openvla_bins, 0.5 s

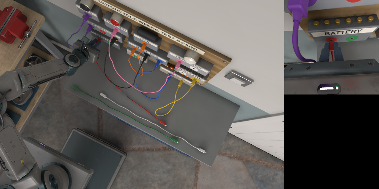R -208 -240 1267, 36 -54 76, 88 46 -9, 11. Base. Camera 1335, 0 -16 -99

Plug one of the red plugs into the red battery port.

135 117 129 130 128 128 1 128 128 128
